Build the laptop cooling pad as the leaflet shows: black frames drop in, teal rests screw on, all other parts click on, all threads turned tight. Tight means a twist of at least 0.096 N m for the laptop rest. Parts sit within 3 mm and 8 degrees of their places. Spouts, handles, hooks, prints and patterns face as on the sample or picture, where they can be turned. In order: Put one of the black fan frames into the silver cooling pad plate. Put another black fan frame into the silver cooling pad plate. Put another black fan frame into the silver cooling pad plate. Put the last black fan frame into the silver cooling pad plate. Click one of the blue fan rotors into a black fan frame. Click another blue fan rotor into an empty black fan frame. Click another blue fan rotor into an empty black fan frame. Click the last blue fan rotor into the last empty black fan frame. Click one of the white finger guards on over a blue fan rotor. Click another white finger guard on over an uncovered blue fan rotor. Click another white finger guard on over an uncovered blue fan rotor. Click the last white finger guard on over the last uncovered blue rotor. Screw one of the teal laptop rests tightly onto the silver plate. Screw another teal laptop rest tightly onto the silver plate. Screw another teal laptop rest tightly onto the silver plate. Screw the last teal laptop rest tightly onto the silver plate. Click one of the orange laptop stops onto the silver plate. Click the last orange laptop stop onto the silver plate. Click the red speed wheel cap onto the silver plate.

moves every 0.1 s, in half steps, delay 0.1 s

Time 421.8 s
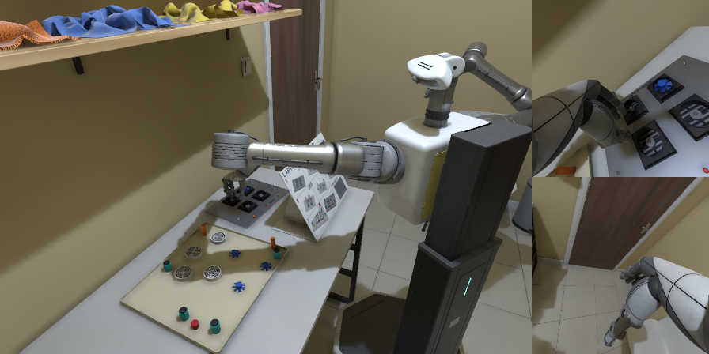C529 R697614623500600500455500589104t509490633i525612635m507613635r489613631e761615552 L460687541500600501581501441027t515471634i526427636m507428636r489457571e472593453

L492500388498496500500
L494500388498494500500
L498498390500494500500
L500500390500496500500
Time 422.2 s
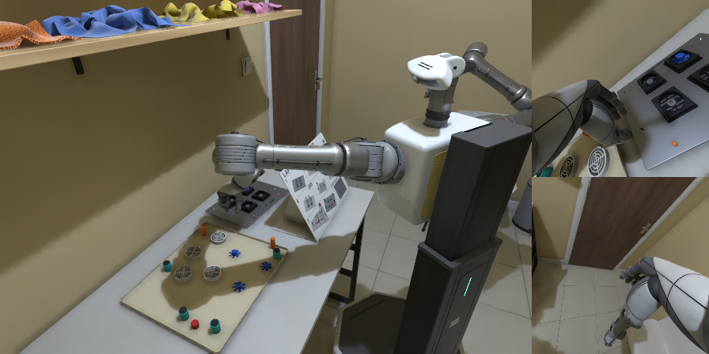C529 R697614623500600500455500589104t509490633i525612635m507613635r489613631e761615552 L458687517500600501583501444027t515471634i526427636m507428636r489457571e477587434

L504502388498496498500
L506502390498496498500
L508504390500496500500
L512510396500496500500
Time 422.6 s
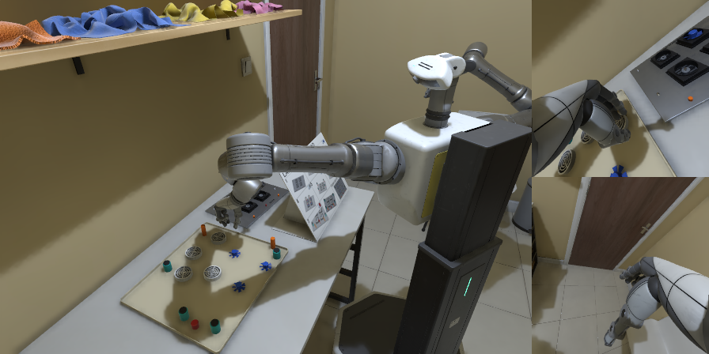C529 R697614623500600500455500589104t509490633i525612635m507613635r489613631e761615552 L459687493500600500585500447027t515471634i526427636m507428636r489457571e487580416

L512512410
L510516428498498500500
L508518446498498500500
L506520464
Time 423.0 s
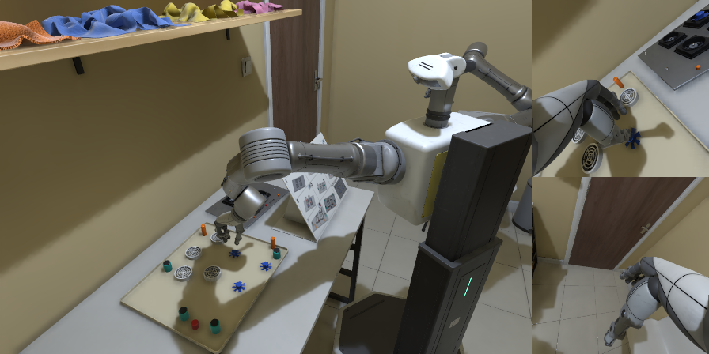C529 R697614623500600500455500589104t509490633i525612635m507613635r489613631e761615552 L461690475500600500586501448027t515471634i526427636m507428636r489457571e496575406

L504518482
L502514494
L502510498
hold
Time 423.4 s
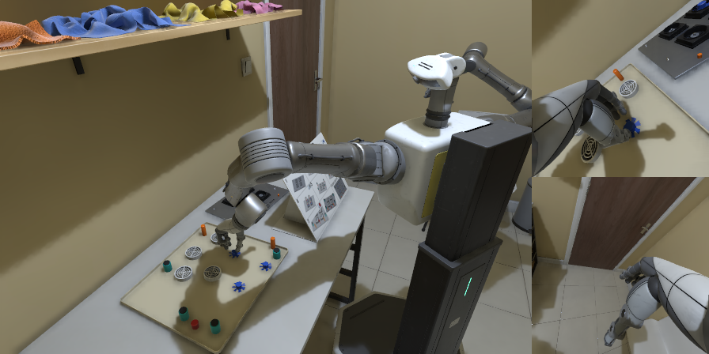C529 R697614623500600500455500589104t509490633i525612635m507613635r489613631e761615552 L462694472500600500586500449027t515471634i526427636m507428636r489457571e496575406

hold
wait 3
L500500500
hold
hold
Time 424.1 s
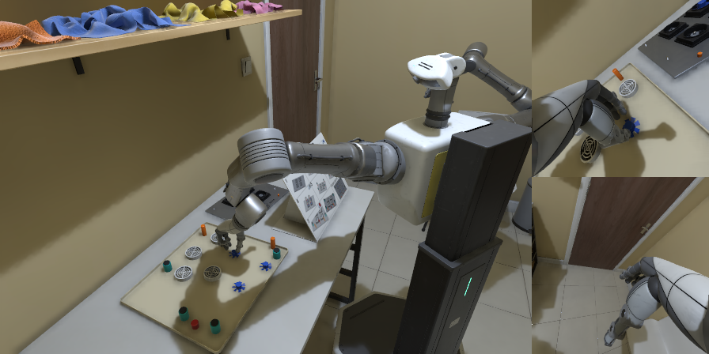C529 R697614623500600500455500589104t509490633i525612635m507613635r489613631e761615552 L462694472500600500586500449027t515471634i526427636m507428636r489457571e496576407

hold
L504506498
L508512500
L506516500
L504514500
